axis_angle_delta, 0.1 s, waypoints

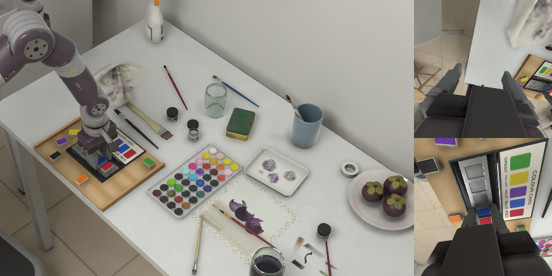R 369 -313 30, 0 0 -100, 99 -10 0, 36. L 476 26 147, 0 0 -100, 0 -100 0, 94. Base. Camera -373 -1198 1385, 54 39 -74, 62 -78 4

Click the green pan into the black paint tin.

right position: 0.4 -0.4 2.6; rotation: 0.13 -0.99 0.00 0.2
left position: 0.0 0.0 0.0; rotation: -0.77 -0.64 0.06 0.1
base: 0.0 0.0 0.0
